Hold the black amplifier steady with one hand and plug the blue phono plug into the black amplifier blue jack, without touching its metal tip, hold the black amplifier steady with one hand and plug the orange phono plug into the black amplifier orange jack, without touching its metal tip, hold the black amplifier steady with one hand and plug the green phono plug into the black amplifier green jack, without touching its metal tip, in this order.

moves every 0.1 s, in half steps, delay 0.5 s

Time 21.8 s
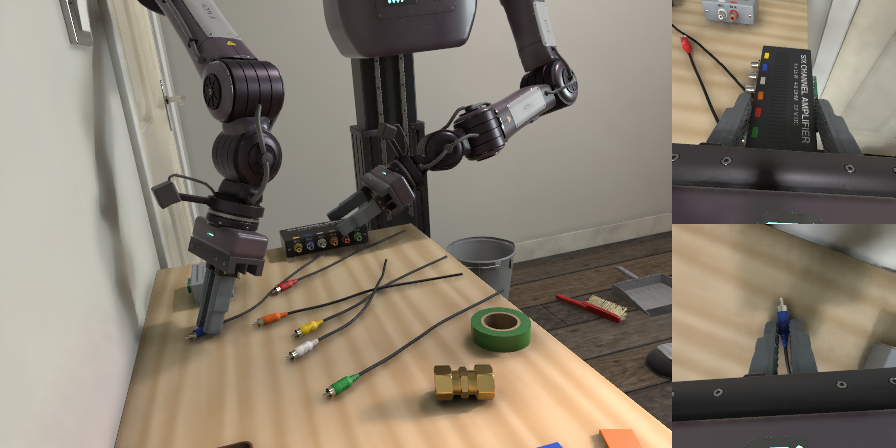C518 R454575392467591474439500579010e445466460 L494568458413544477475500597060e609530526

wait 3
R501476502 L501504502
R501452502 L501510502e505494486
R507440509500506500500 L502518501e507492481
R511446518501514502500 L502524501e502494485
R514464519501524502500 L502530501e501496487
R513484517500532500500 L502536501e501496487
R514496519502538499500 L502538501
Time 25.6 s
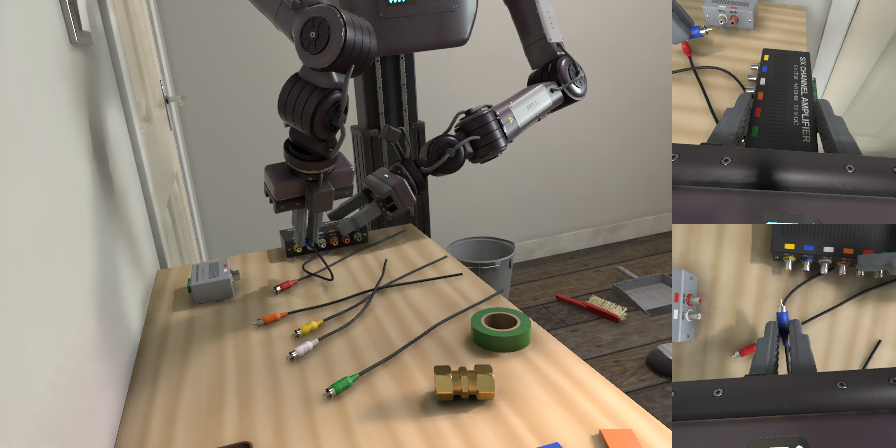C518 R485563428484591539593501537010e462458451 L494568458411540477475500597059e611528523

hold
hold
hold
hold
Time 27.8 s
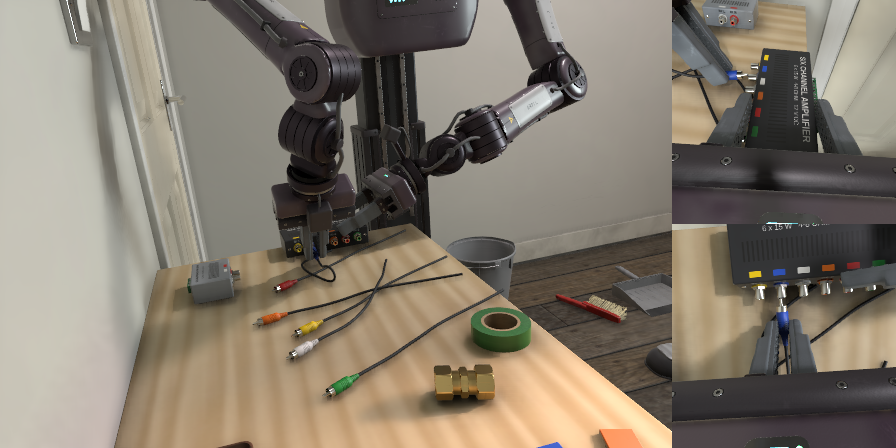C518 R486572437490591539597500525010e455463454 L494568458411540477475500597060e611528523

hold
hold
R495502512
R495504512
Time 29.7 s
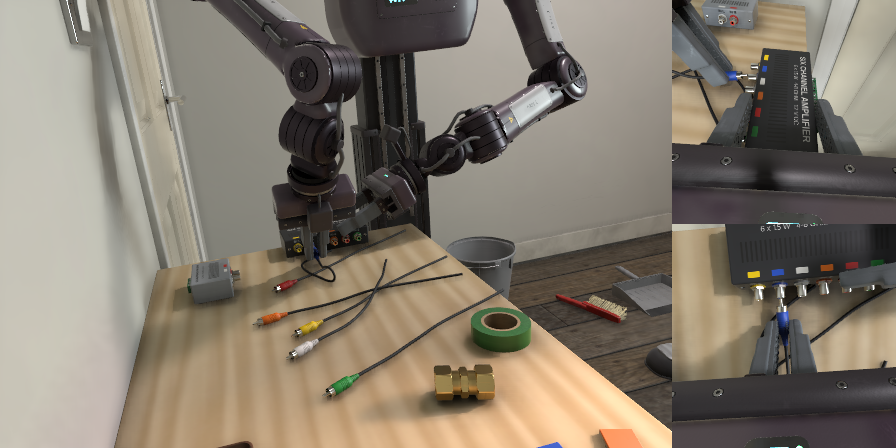C518 R486573438490591540597500524010e455463454 L494568458411540477476500597059e611528522

R492498508
hold
R499502502502500499500
R499502504
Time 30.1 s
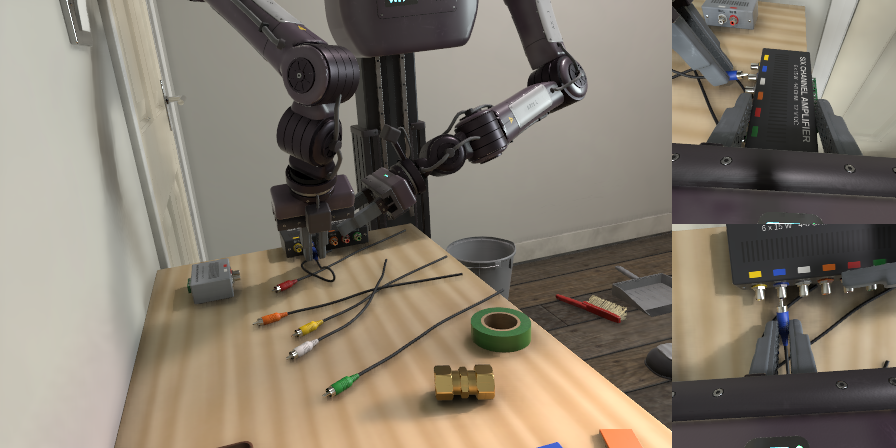C518 R486573437490591540597500524010e455463454 L494568458411540477476500597059e611528522

R498500507504500499500
R496500509504502499500
R497500511506502500500
R495500512
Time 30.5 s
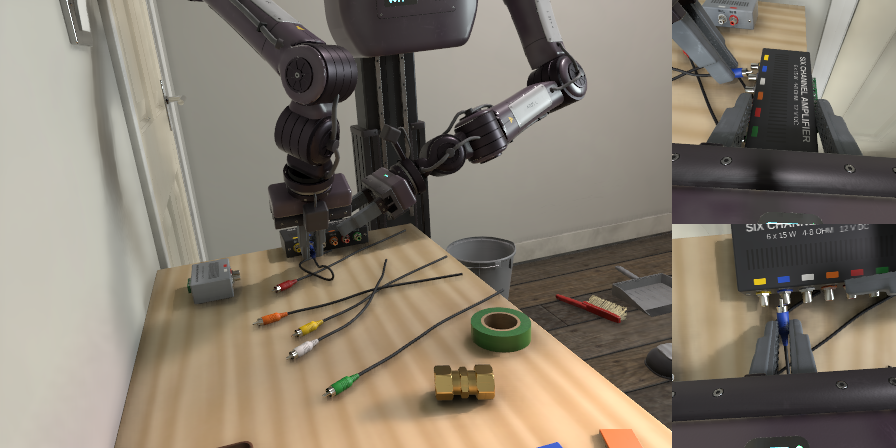C518 R485572439490591541597500524010e454463454 L494568458411540477476500597060e611528522

hold
hold
R495502512
R497502511504502501500
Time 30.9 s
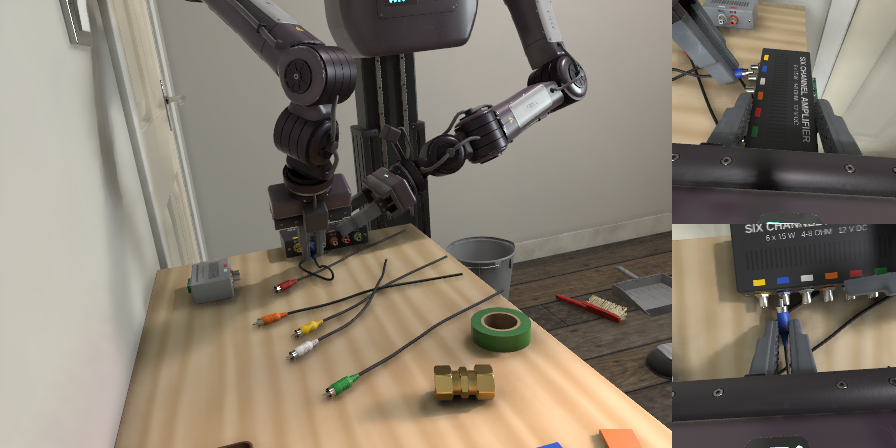C518 R485572439490590542597499524010e454463454 L494568458411540477476500597059e611528522

hold
R498500501500498500500 L498500501500500500500
hold
hold
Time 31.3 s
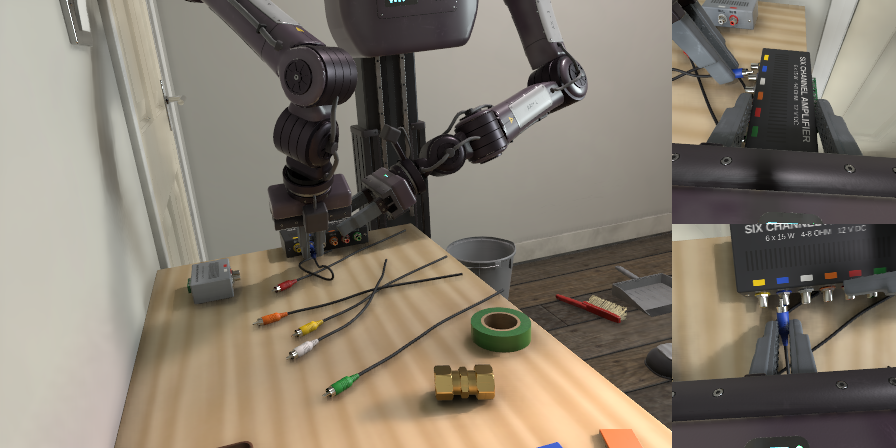C518 R485572439491590543597499523010e455463454 L494568458411540478476500597059e611528523

hold
R503498503 L501500504
R502498506
R499500511
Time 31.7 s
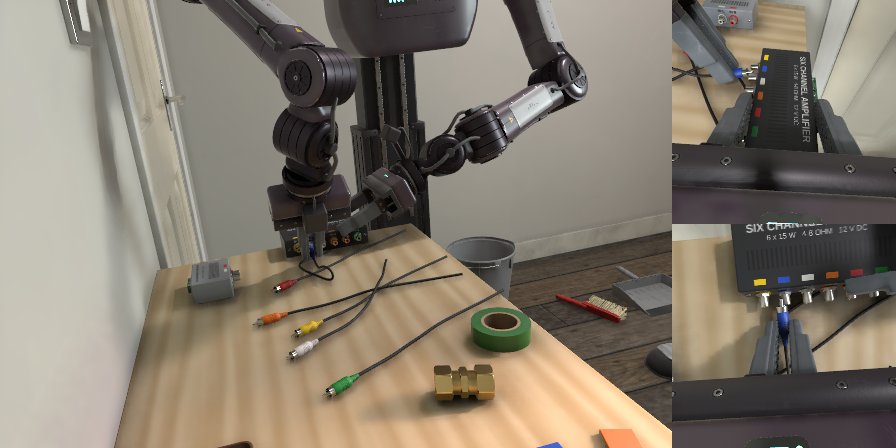C518 R484573439490590543597499523010e455463454 L494568458411540478476500597060e612528523

R498500515
R497500519
R498500521502502499500
R496500524 L505500495
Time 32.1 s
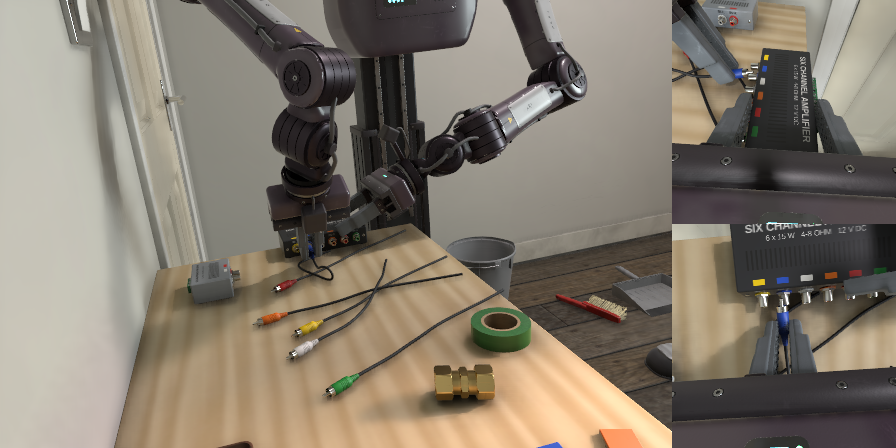C518 R484572439490590543597499524010e455463454 L493568458411540477476500597059e611528523

R496500524
R495500526
R495500526
hold
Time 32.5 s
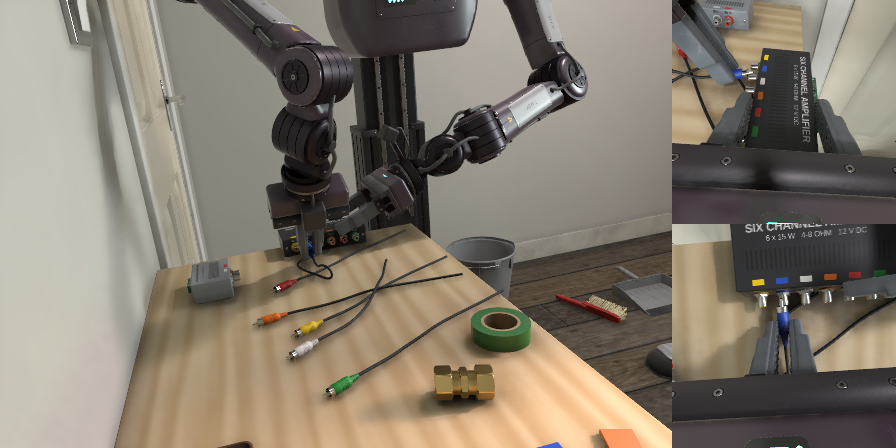C518 R484572440491590542597499524010e453463455 L493568459411540479478500597060e612528522

R498500521
hold
hold
R498502523
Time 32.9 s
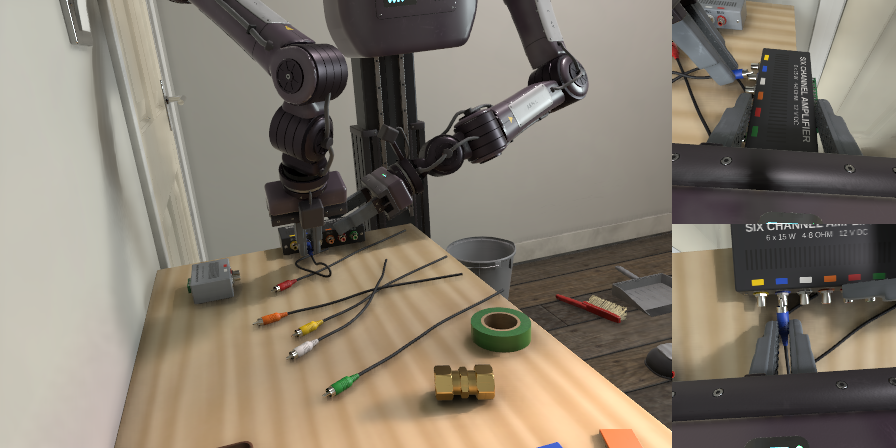C518 R483572442491591541597499523010e450462456 L493568460410540482480499598060e612527522

R497502526
hold
hold
hold
